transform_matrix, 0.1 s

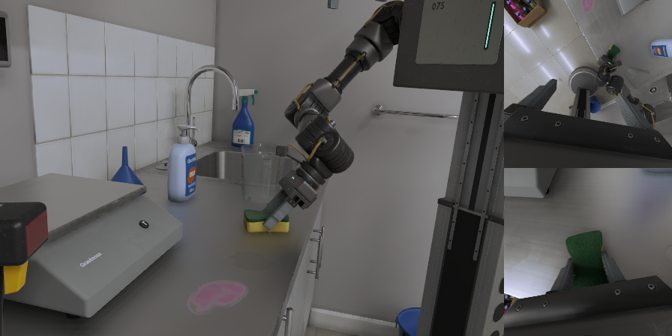R 584 -83 931, 61 -25 -75, -38 -93 0, 47. L 523 60 1388, 0 0 -100, 0 -100 0, 110. Camera 1066 639 1244, -50 -84 -22, -86 50 6
right matrix: 0.697 -0.378 0.609 0.584 -0.284 -0.926 -0.249 -0.083 0.658 0.001 -0.753 0.931; gripper: 0.047
left matrix: 1.000 0.000 0.001 0.523 0.000 -1.000 0.000 0.060 0.001 0.000 -1.000 1.388; gripper: 0.110

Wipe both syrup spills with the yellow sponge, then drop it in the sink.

right matrix: 0.699 -0.376 0.609 0.568 -0.283 -0.927 -0.247 -0.072 0.657 0.000 -0.754 0.930; gripper: 0.045
left matrix: 1.000 0.000 0.000 0.524 0.000 -1.000 0.000 0.059 0.000 0.000 -1.000 1.388
